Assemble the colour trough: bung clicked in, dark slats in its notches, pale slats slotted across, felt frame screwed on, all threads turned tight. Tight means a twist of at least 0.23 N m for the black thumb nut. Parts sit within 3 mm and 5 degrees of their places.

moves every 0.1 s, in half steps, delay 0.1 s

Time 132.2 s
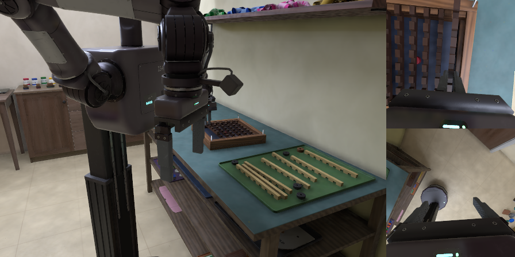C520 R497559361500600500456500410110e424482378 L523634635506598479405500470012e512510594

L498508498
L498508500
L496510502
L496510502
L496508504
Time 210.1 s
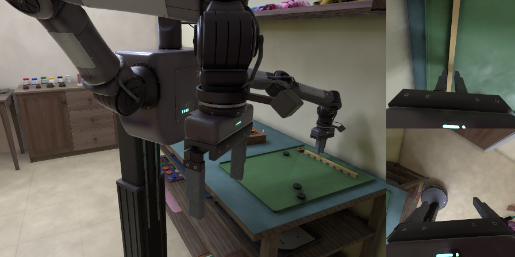C520 R511559337500600500443500418110e440482366 L657645557500600500410500457018e588553531

L494516500
hold
hold
hold
L496498500500500500482
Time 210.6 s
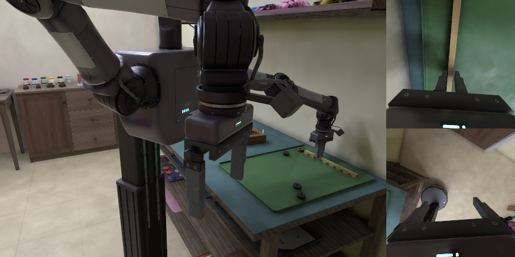C520 R511559337500600500443500418110e440482365 L657649557500600500410500457018e588555531

hold
hold
L494496498
hold
hold
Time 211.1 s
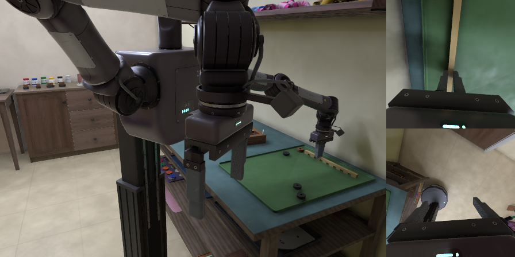C520 R511559337500600500443500418110e440482365 L657649558500600500410500457012e588555530

hold
hold
L494478500
L494454500
L494426500
L486410503
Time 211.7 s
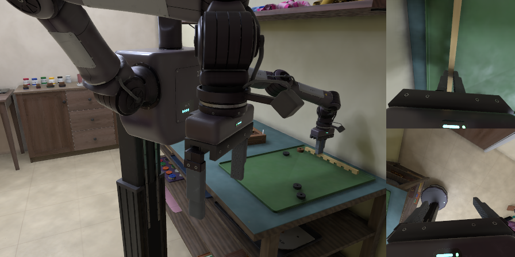C520 R511559337500600500443500418110e440482366 L657643558500600500410500457012e588552532

L461420519500508500500
L437438536500516500500
L420458553498532500500
L408482562498554500500
L401496566498564500500
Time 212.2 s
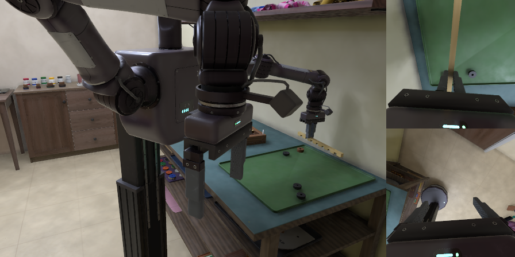C520 R511559337500600500443500418110e440482366 L644626567500600500403500475012e575538558

L402498564498568500500
L401498566498568500500
L399500567498568502500e419480545
L399500567498568502500e428456531
L401496568500568500500e432450524
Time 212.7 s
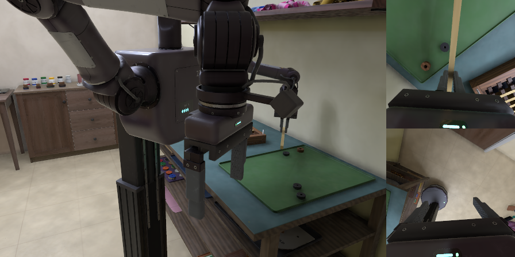C520 R511559337500600500443500418110e441482365 L619626584499600498406500533012e550537577

L401496566498568500500e431462519
L401498568498568502500e435468514
L401500570500568502500e441468508
L399498569500566502500e450464503
L406506562498550502500e456474501
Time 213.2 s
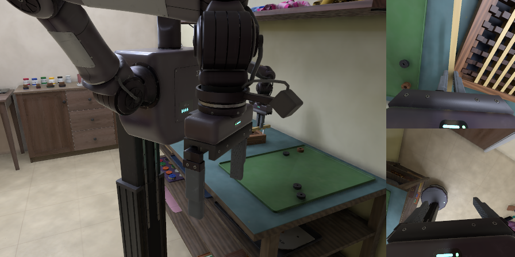C520 R511559337500600500443500418110e441482365 L593626603497600499445500584012e531525582

L418516555498530500500
L443526538500514500500
L471532520
L490526505
hold
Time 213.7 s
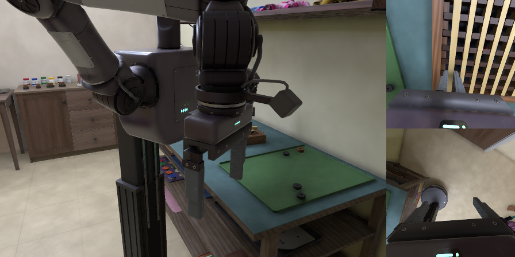C520 R511559337500600500443500418110e441482365 L574632616496600498469500595012e524523582

hold
L496496500
hold
L498502502
L498506500
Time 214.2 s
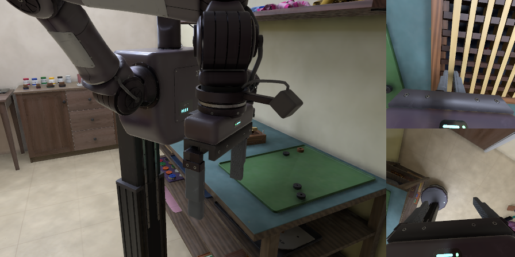C520 R511559337500600500443500418110e441482365 L574633616496600499469500595012e524523582

L500508500500502498500
L500510500
L498510500500500500500
L496508500
L498508500
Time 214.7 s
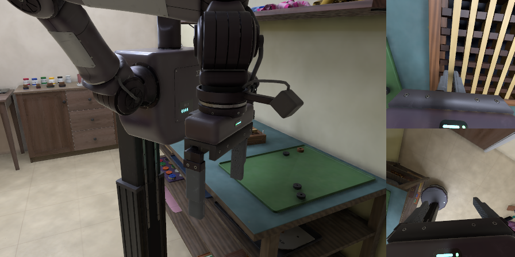C520 R511559337500600500443500418110e441482365 L575636617496600499470500595012e525524582

L500510500
L500510500
L498508500502500498500
L496508498502500496500
L494504498500500494500
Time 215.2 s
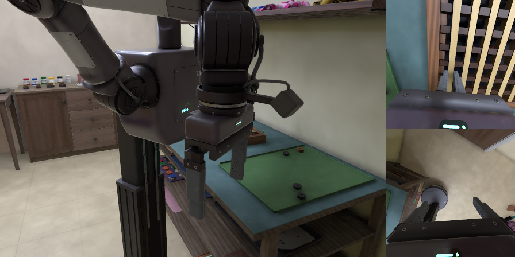C520 R511559337500600500443500418110e441482365 L575639617497600500470500595012e526526582

L496500500500500494500
L496500500
L496502500
hold
hold
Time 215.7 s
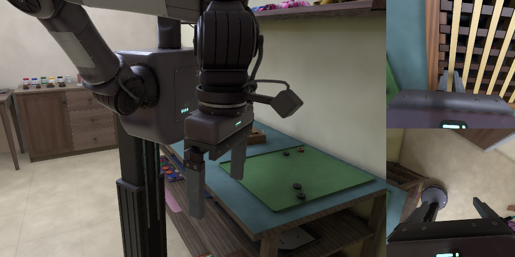C520 R511559337500600500443500418110e441482365 L575640617500600500470500595012e524526583

hold
L496498498500500500511
hold
hold
L496498500
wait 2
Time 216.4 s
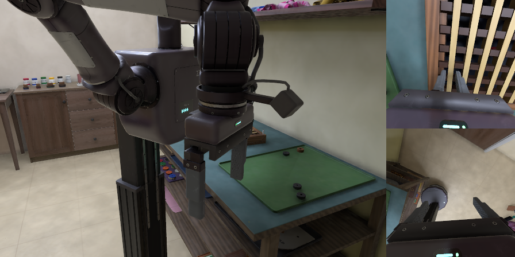C520 R511559337500600500443500418110e441482365 L574640616500600500470500595023e524526583

hold
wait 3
L500498500
hold
L500500500
hold
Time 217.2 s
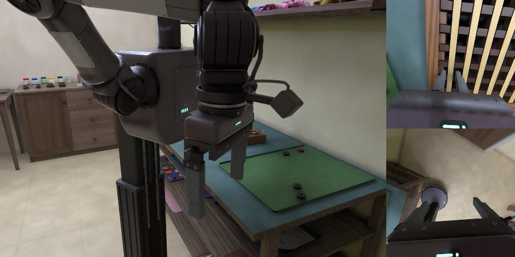C520 R511559337500600500443500418110e441482365 L575640617500600500470500595023e524526583

hold
L498478498e490492499
L501456492500500500515e480484499
L508446466500496500500
L522446437500490500500
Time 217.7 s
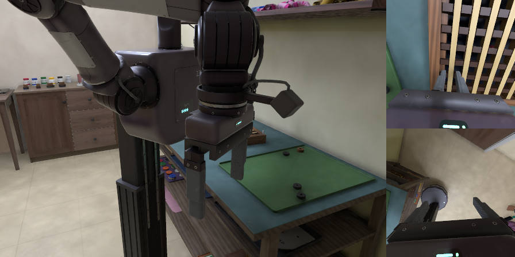C520 R511559337500600500443500418110e441482365 L576636616500600500470500595023e522525583

L536466410500476500500
L545488391500462500500
L550498381500452500500e514528505
L550500383500444500500e528534504
L548500383500440500500e536532502
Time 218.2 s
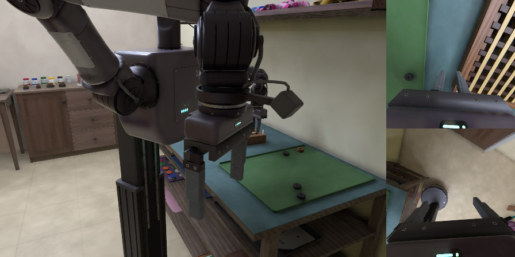C520 R511559337500600500443500418110e441482365 L586629591500600500445500584033e521525583

L546498383500440500500e548530499
L548498383498440500500e563530494
L550498381498438500500e573526489
L550498383500438500500e579524483
L548498383500440500500
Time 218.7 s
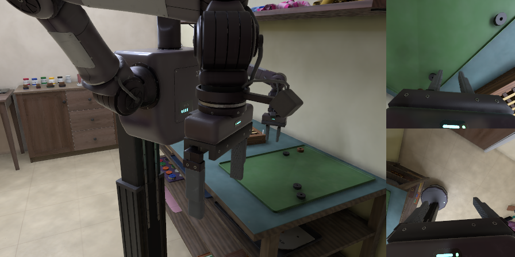C520 R511559337500600500443500418110e441482365 L600629558500600500408500540038e536533582

L546498383500440500500
L548498383500438500500
L548498383500438500500
L548498383500440498500
L548498383500440498500
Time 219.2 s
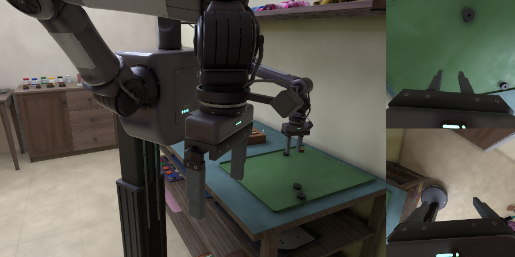C520 R511559337500600500443500418110e441483366 L614629525500600500401500483038e561538570

L548498383498440500500e584506417
L546498383498442500500e578504407
L546498387500448498500e571508400
L541498394500462500500e559506400
L536496408500478500500e548494405
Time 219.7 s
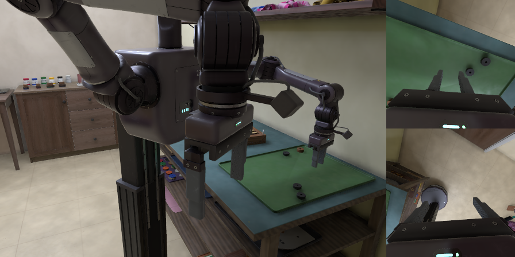C520 R511560337500600500443500418110e440482365 L628629493500600500424500435038e583540547

L526498434498490498500e531486430
L517496459498496498500e517486453
L507496480
hold
hold
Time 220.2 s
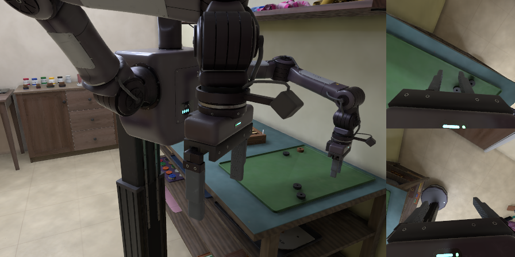C520 R511559336500600500443500418110e440483366 L635629476500600500432500427038e590537531

hold
hold
hold
hold
L496500504
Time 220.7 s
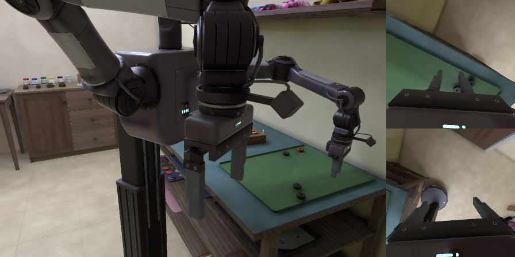C520 R511559337500600500443500418110e440483366 L635629476500600500432500427038e590537531

hold
L498498502
hold
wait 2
R494500500
R492500497502500498500
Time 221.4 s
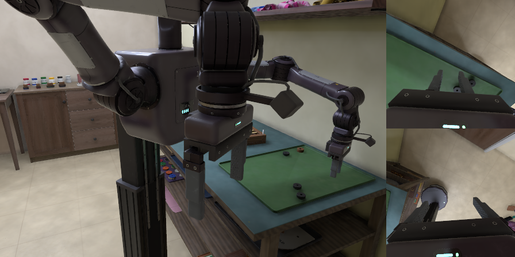C520 R511559337500600500443500418110e440483366 L635629477500600500432500427038e590538531

R488502495502502496500
R482504493504502494500
R479504491507502492500
R477508488507502490500
R477512488507502490500
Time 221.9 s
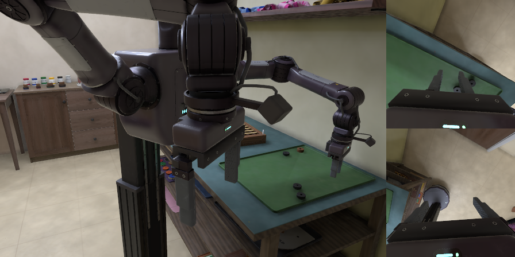C520 R508560335504600504442505418110e435485364 L635629477500600500432500427038e590538531

R475516490509502489500
R474520494511500487500
R476526496513500487500
R480530501513498485500
R485534507515496483500
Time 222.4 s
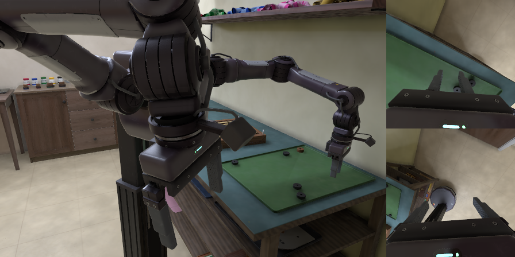C520 R501566332516598513443520420110e424495361 L635629477500600500432500427038e590538531

R491540513517494481500
R499544520517492481500
R508548529517490479500e477580478
R518550537518486477500e484592477
R529548546518482475500e499592478
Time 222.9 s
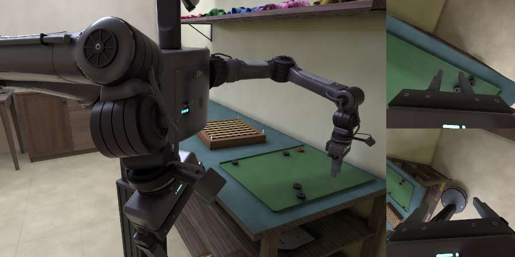C520 R500576335530591528452540422110e415515356 L635629477500600500432500427038e590537531

R539548551516478475500e509590479
R548546557514474473500
R558544562512470471500e534598478
R568542565510468469500e547602481
R580536569506464466500e565596480
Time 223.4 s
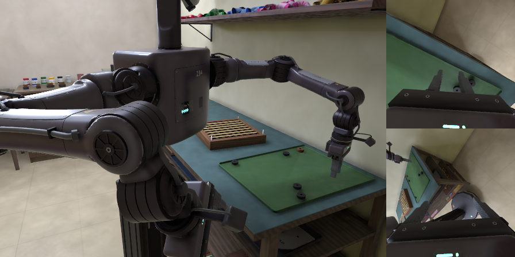C520 R514591350543574552486562423110e418539350 L635629477500600500432500427038e590537531

R583536574500460466500e577582483
R589532580496456464500e589570486
R590526588492452463500e603556487
R588522596488450465500e611542491
R584516600486448467500e616528498
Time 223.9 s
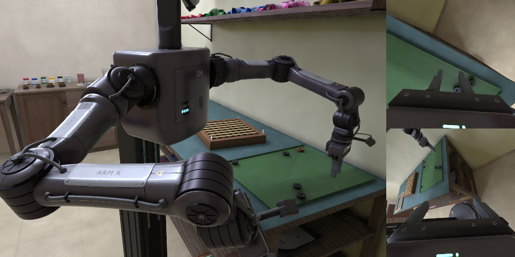C520 R538601371540560570538558428110e439560346 L635629477500600500432500427038e590537531

R577514603484446467500e622514502
R569512605480444467500e622500508
R561510602476444468500e619488516
R552510596472444468500e617476522
R542510587470444470500e610466527
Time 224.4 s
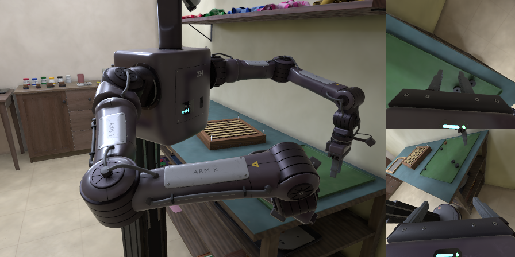C520 R560605399519563575584529455110e471563347 L635629477500600500432500427038e590537531

R533512574470444472500e604458533
R528514564470446474500e598454539
R523514552468448476500e587448542
R520514537465450478500e579446545
R518512525465452480500e571446549
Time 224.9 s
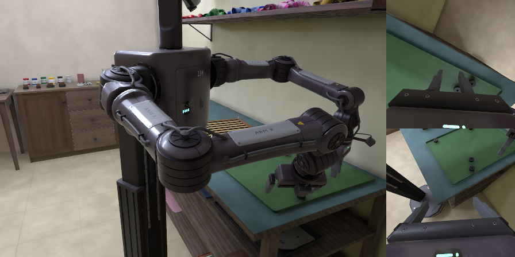C520 R570609419500581559600497503110e498551356 L635629477500600500432500427038e590537531

R517510517467454482500e563448550
R518508507467458484500e555446550
R518506499469462486500e547452549
R516502493471464488500e539456547
R515498491473468488500e529460542
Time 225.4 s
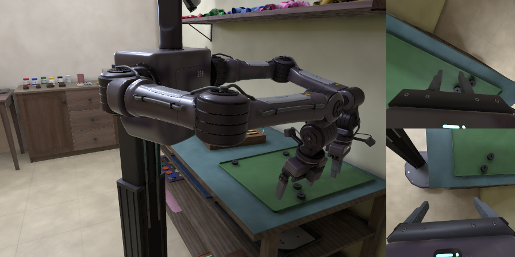C520 R576613423495596529588490547110e514537369 L635629477500600500432500427038e590537531

R515498489475472490500e525466542
R513496489476476492500
R511494489480482495500
R507494488486486495500
R505496490490490497500
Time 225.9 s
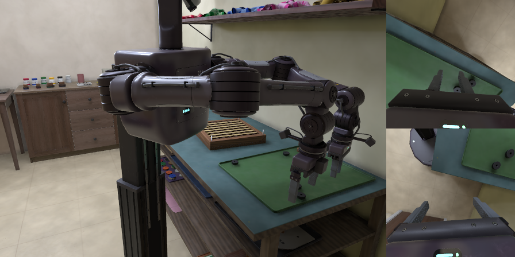C520 R581612420498600505572497569110e520528379 L635629477500600500432500427038e590537531

R502496496494494498500
hold
R496498498
R496498498500500500500
hold
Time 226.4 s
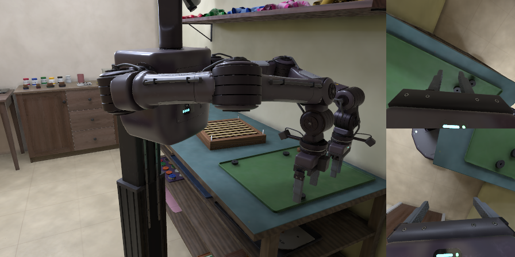C520 R582612419500600500568500573110e520526381 L635629477500600500432500427038e590537531

hold
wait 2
R492498499
hold
R494498500
hold
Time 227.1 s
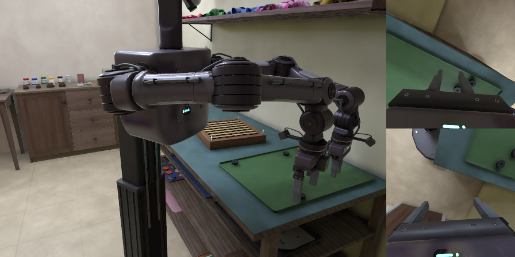C520 R582611419500600500568500573110e520526380 L635629477500600500432500427038e590537531

hold
R496516500500500500460e505498510
R496538500498500500460e505496512
R496558500498498500460e511502521
R496568500500498500460e513516521
R498556500500500498460
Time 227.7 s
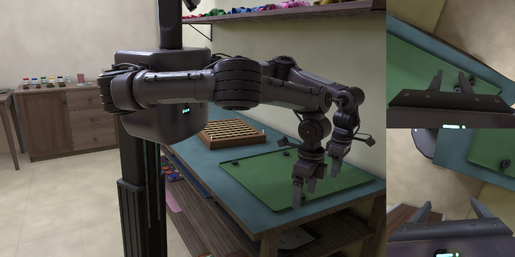C520 R582619419500600499568501574090e521526383 L635629477500600500432500427038e590537531

R498540498500500498463
R496520498
hold
hold
hold
